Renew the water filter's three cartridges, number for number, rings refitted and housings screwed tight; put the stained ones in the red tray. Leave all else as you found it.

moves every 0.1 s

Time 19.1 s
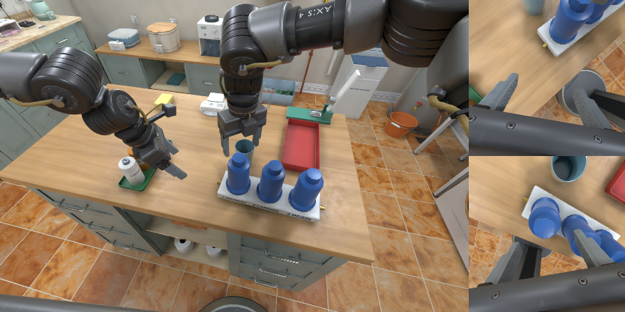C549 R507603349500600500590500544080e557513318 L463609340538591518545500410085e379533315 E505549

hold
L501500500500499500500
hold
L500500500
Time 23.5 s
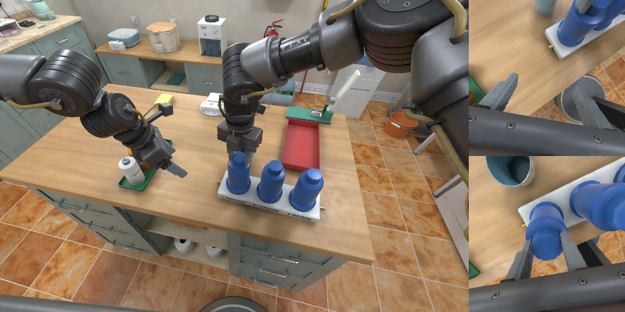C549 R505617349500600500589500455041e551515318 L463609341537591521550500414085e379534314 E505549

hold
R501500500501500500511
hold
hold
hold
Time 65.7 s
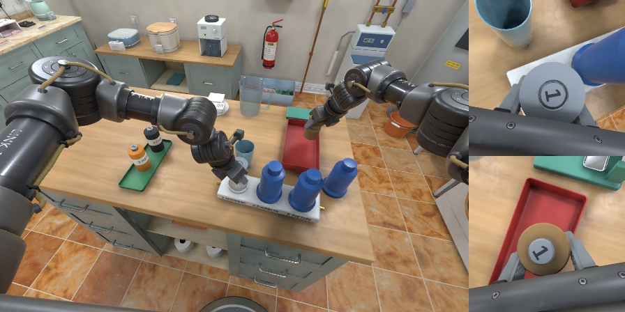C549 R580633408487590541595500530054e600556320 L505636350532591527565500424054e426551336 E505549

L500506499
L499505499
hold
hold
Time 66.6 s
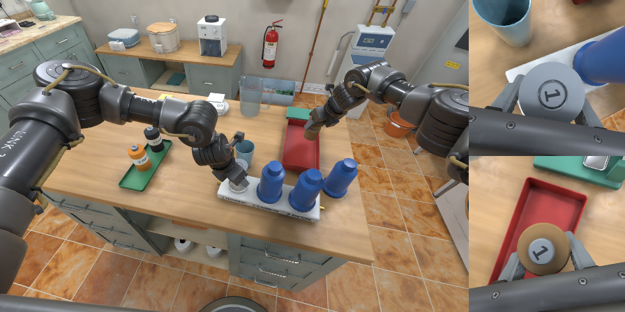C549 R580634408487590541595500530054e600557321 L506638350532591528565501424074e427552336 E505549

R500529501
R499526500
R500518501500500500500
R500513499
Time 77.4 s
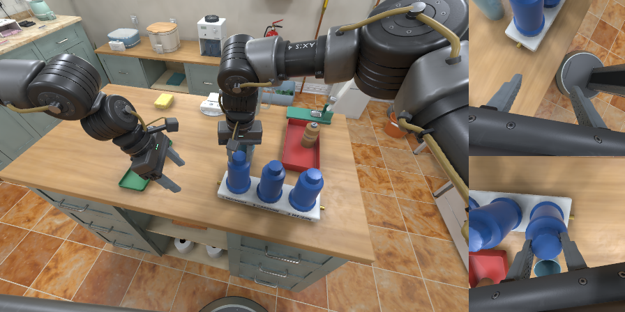C548 R505615350500600500400500509041e557527323 L466610330542591502505500400074e378536314 E505549

R501503500500568500500e500501500
R501503499500568500500e500500500
R501503500500569500500e501503501
R501503499500568500500e500503501
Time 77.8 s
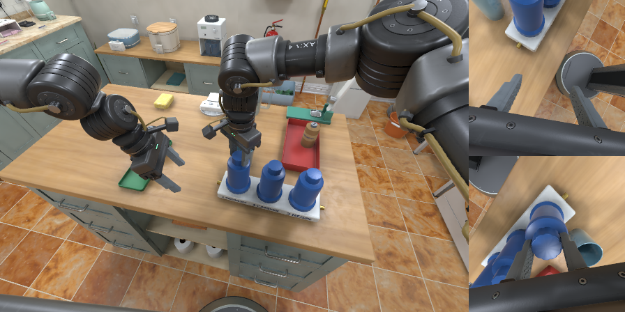C548 R505615350500600500444500583041e557526323 L466610330542591502505500400074e378536314 E505549

R501503500500568500500e500500500 L500500500
R501503500500568499500
R500503500500568499500e499501500
R500503500500568499500e499502500
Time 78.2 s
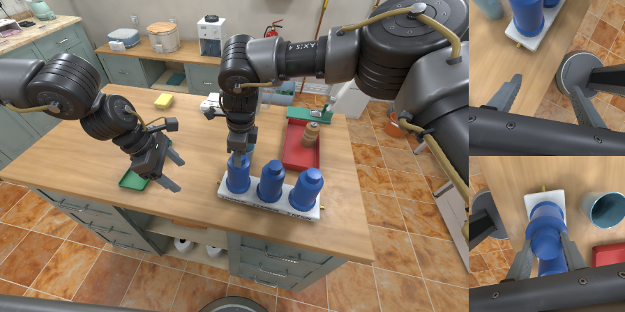C548 R505615350500600500529500596041e557527323 L466610330542591502505500400074e378536314 E505549

R500503500500566500500e499500500 Le501496500
R500503500500559500500
R500503500500547500500e499500500
R501503501500529499500
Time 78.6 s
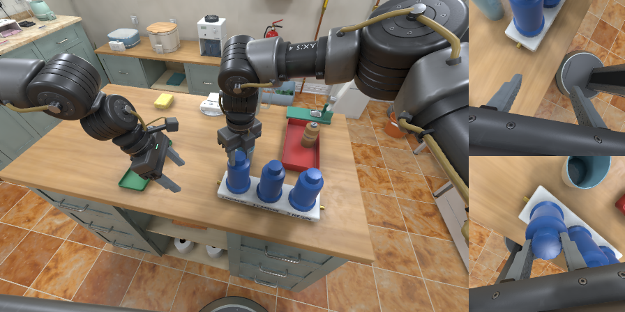C548 R505615349500600500584500553041e557527323 L466610330542591502505500400074e378535314 E505549

hold
hold
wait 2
R500500501500500500500
hold
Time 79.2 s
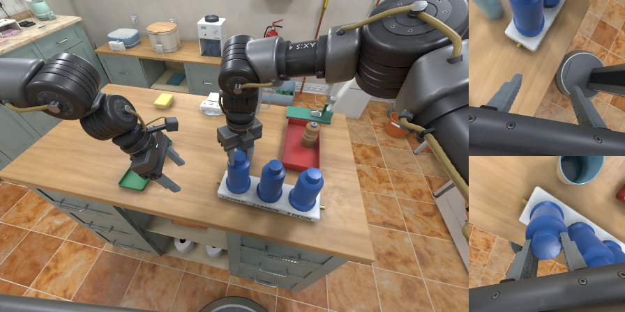C548 R505615349500600500587500549041e557526323 L466610330542591502505500400074e378535314 E505549

hold
hold
R500500500
hold
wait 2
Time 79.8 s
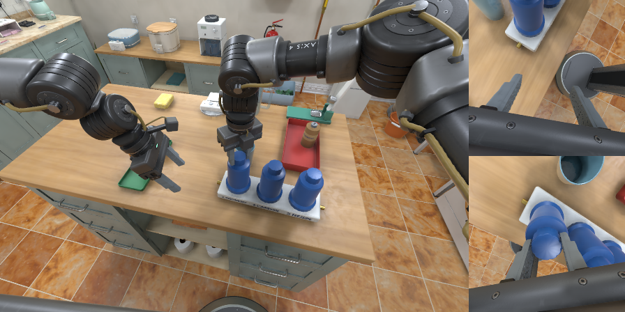C549 R505615349500600500587500549041e557526323 L466610330542591502505500400074e378535314 E505549

R500500500500500500511
hold
hold
hold
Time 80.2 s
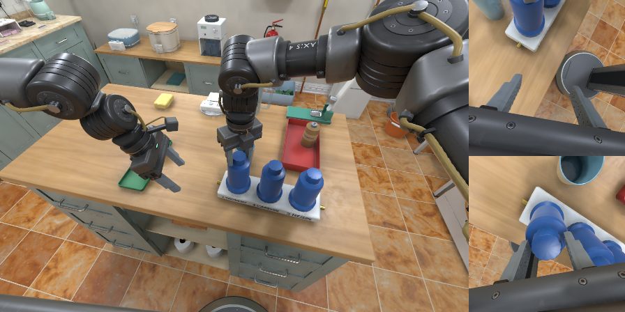C549 R505615349500600500587500549052e557526323 L466610330542591502505500400074e378535314 E505549

R501500500500497500500
R501502500500484500500
R501503500500468500500
R500502500500452500500
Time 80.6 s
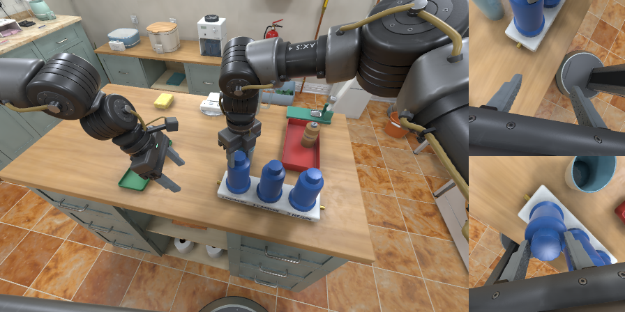C549 R505616349500600500571500570052e557526322 L466610330542591502505500400074e378535314 E505549

R500500501501442500500e493485495
R500500500501437500500
R500500499500435500500
R500500499500435500500e492484493
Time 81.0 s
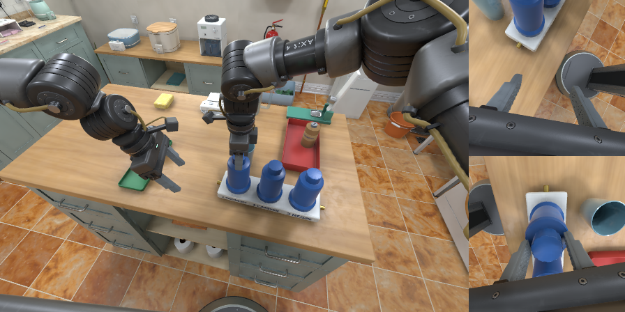C548 R505616349500600500497500600052e555520321 L466610330542591502505500400074e378535314 E505549

R500499501500436500500
R500499500500435500500e495490495
R500500499500435500500e498496498
R501500500500435500500e500498499
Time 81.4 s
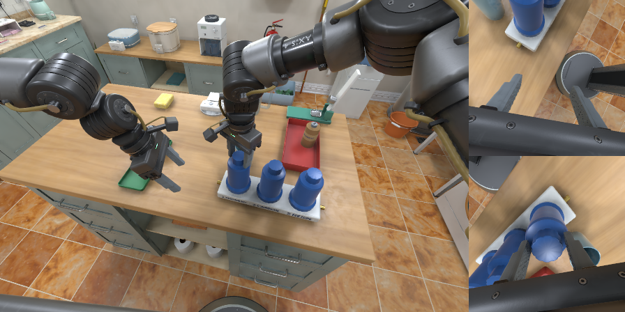C549 R505616349500600500422500563052e553516319 L466610330542591502505500400074e378535314 E505549

R501500500500436500500e501499500
R500499500500435500500e501502501
R500500500500435501500
R500500500500435501500e501500500
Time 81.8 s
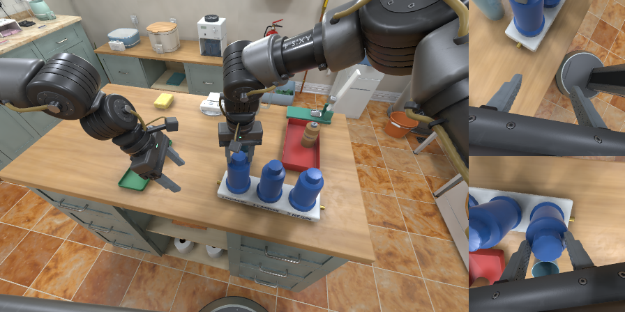C549 R505616349499600500402499482052e552516318 L466610330542591502505500400074e378535314 E505549

R500499500501436500500e501500500
R500500499501435500500e501501501
R500500500500435500500e499500500
R500500500500435500500e500500500
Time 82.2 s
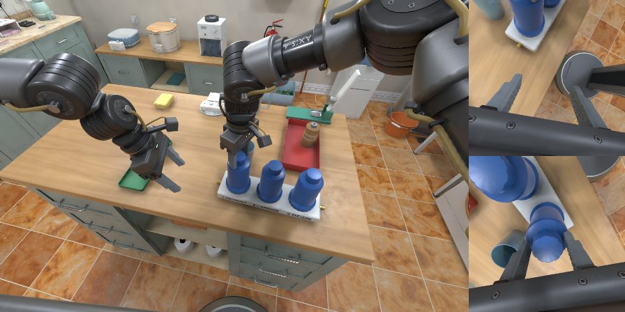C549 R505616349500600500449500414052e552516319 L466610330542591502505500400074e378535314 E505549

R500500500500436500500e500501500
R500499500500435500500e500499499
R500499500500435500500e500500500
R500500500500435500500e501500500
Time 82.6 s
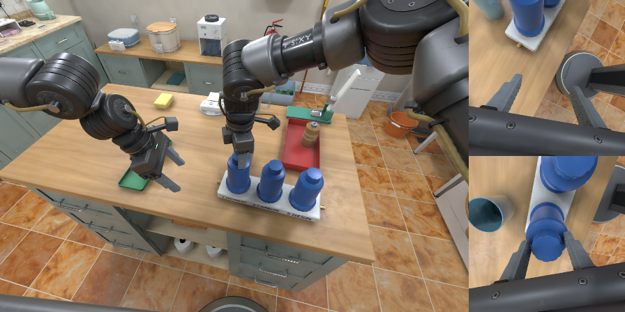C549 R505616349500600500531500405052e552516318 L466610330542591502505500400074e378535314 E505549

R500500499500437500500e500499500
R501500500500444500500
R500500500500457500478
R500500500500475500500
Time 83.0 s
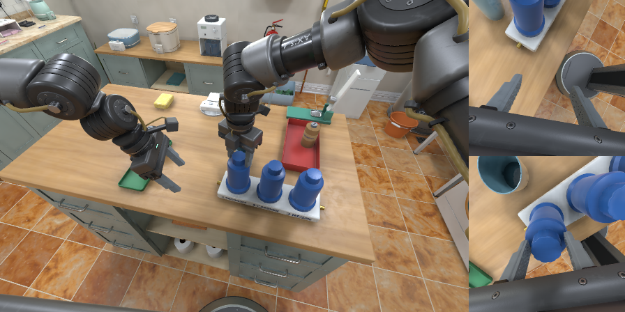C549 R505616349500600500584500445049e551515318 L466610330542591502505500400074e378535314 E505549

hold
hold
R501499499500504500500
R501499499500517500500
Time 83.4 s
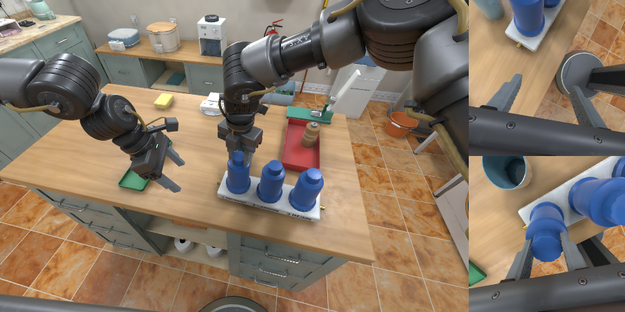C549 R505616349500600500584500446040e551514317 L466610330542591502505500400074e378535314 E505549

R501499499500533500500
R501500499500550500500
R501500499500561500500
R500500500500566500500
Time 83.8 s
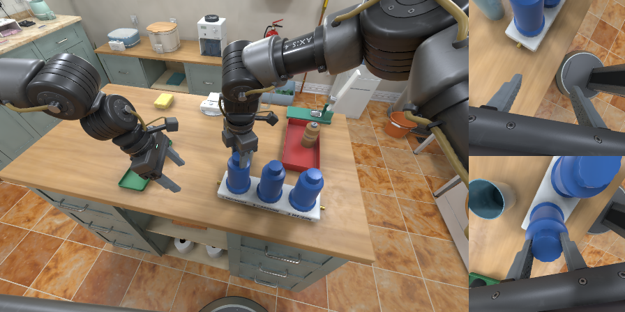C549 R505616349500600500533500406040e554518319 L466610330542591502505500400074e378535314 E505549

R500500500500568500500
R500500500500567500500
R500500500500567500500
R500500500500567500500
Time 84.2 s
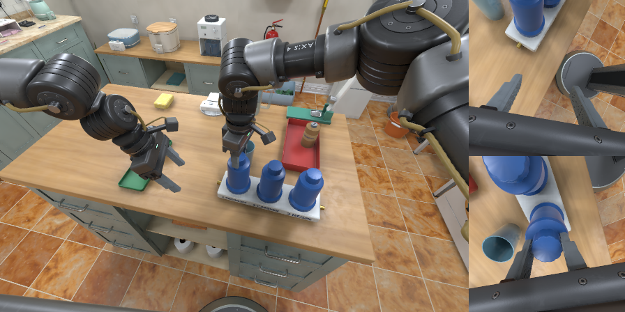C549 R505617349500600500448500415040e556525322 L466610330542591502505500400074e378535314 E505549

R501500500500568501500e504508503
R501500500500567500500
R501500500500568500500e501500500
R501500500500568500500e500498499
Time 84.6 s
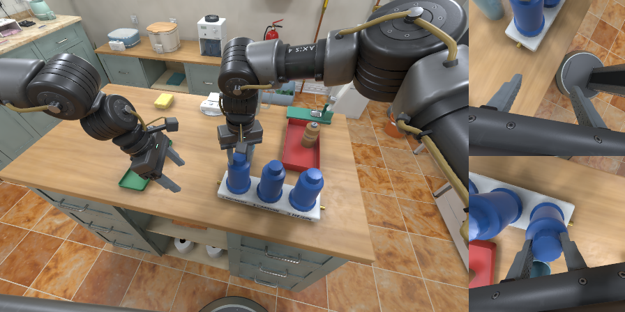C549 R505617349500600500401500487040e558528323 L466610330542591502505500400074e378535314 E505549

R501500500500567500500e500497499
R501500500500567500500e501500500
R501500500500567500500e501502501
R501500500500567500500e500499500
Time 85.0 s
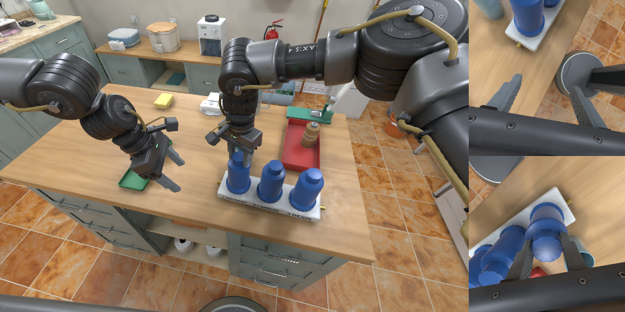C549 R505617349500600500428500569040e558527323 L466610330542591502505500400074e378535314 E505549

R501500500500567500500e500500500
R501500500500568500500e501500500
R501500500500567500500e500498499
R501500500500568500500e500500500
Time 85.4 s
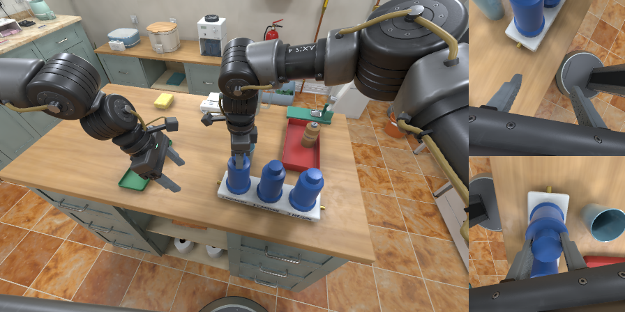C549 R505617349500600500507500600040e557527323 L466610330542591502505500400074e378535314 E505549

R501500500500567500500e500500500
R501500500500568500500e501500500
R501500500500565500500e500500500
R501500500500558500500
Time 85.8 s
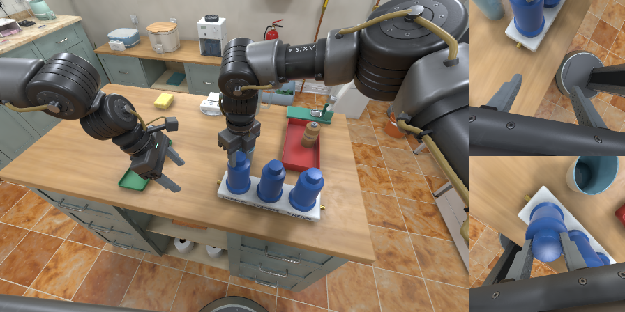C549 R505617349500600500581500558040e557527323 L466610330542591502505500400074e378535314 E505549

R501500499500546500500
R501500499500527500500
hold
hold
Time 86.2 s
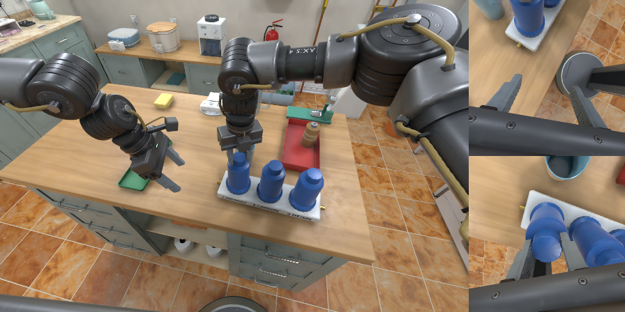C549 R505617349500600500596500529040e558530324 L466610330542591502505500400074e378535314 E505549

hold
R501499499500499500512
hold
hold
hold
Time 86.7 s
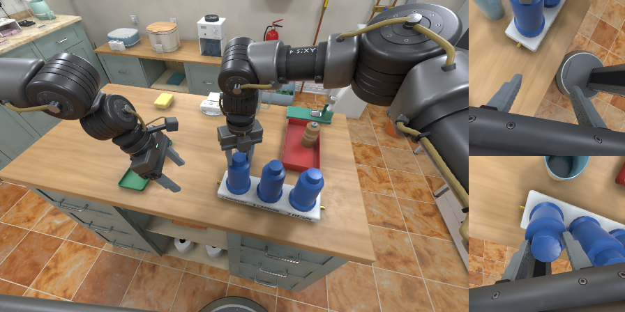C549 R505617349500600500596500529052e558530324 L466610330542591502505500400074e378535314 E505549

hold
R500500500500491500500
R499501500499477500500
R500500500499460500500e496489497
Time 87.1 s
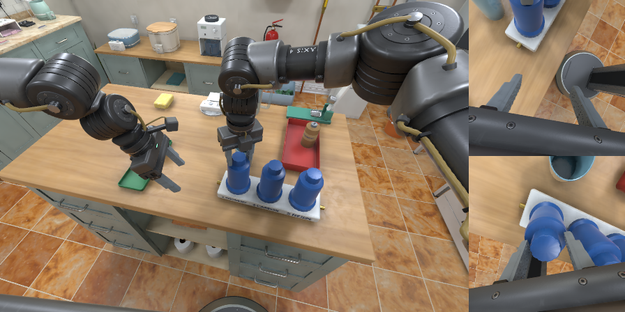C549 R505617349500600500591500541052e558529323 L466610330542591502505500400074e378535314 E505549

R500500500500447500500
R501499500500439500500
R500500499500436500500e494483494
R500499500500436500500
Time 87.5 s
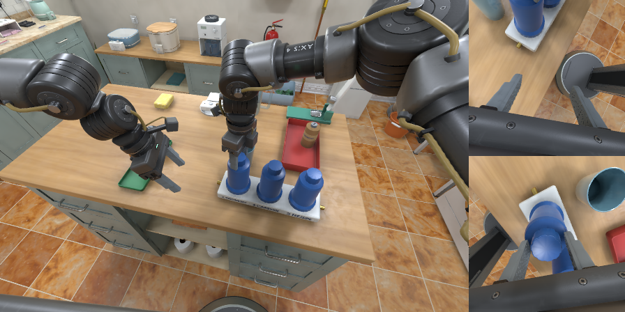C548 R505617349500600499539501592052e556524322 L466610330542591502505500400074e378535314 E505549

R500499500500436500500
R500499499500437500500
R501499499500437500500
R501500500500437501500
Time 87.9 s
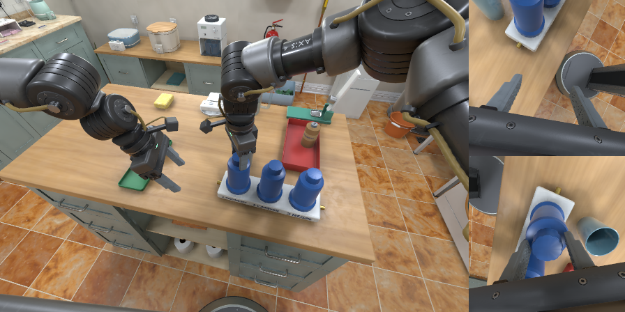C549 R505617349500600500456501590052e553518320 L466610330542591502505500400074e378535314 E505549

R500499500499436501500e497496498
R500500500499436500500
R500499500500436500500e499500500
R501499500501437500500e501500500
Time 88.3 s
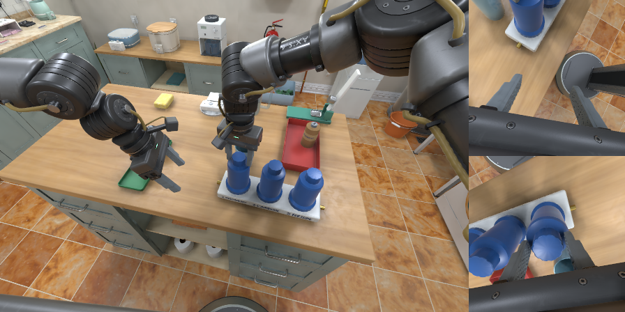C549 R505617349501600499404501527052e551516318 L466610330542591502505500400074e378535314 E505549

R500499500500436501500e502501501
R501500500500436500500e500500500
R500500500500436500500e500500500
R500500500500436500500e500500500
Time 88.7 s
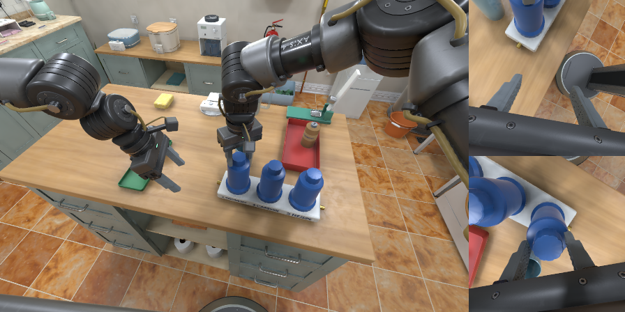C549 R505616349501600500416500446052e552517319 L466610330542591502505500400074e378535314 E505549

R500499500500436501500e500499500
R500499500499436501500e501500500
R500500500499436500500e501501500
R500500500500436500500e499500500
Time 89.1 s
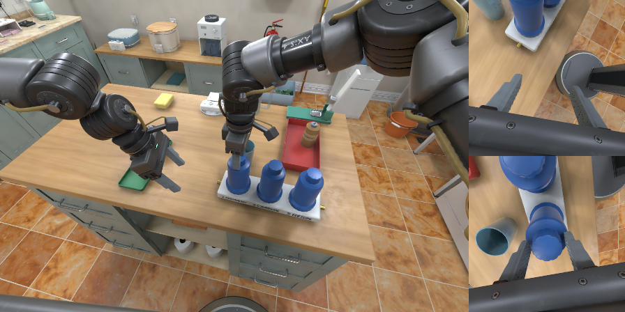C549 R505616349500600499484499401052e552516319 L466610330542591502505500400074e378535314 E505549

R500500500500436500500e500499500
R500500500500442500500e501499500
R500500500500451500478e502502501
R501499500500466500500
